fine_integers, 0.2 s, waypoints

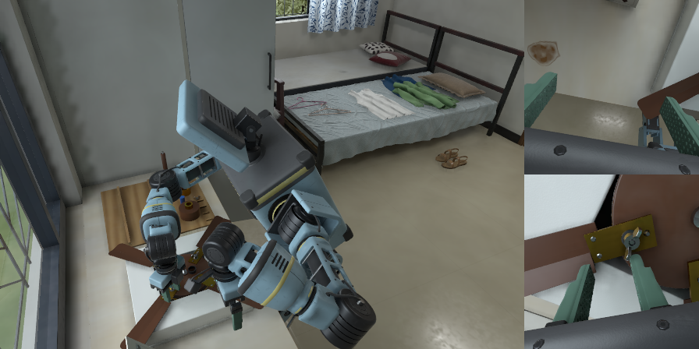R 447 149 106, 0 -2 -100, -75 -66 1, 39. L 333 400 306, 0 0 -100, 0 -100 0, 110. Base. Camera 479 947 1089, -32 -75 -58, -92 39 0
44691,14937,10614,28500,-12880,102,3891,33331,39959,30557,31386,-10,-76,11000,0,0,0

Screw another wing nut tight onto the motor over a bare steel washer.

46385,15128,10615,28541,-12889,122,3828,33354,39960,30541,31381,-10,-79,11000,-9,-2,1
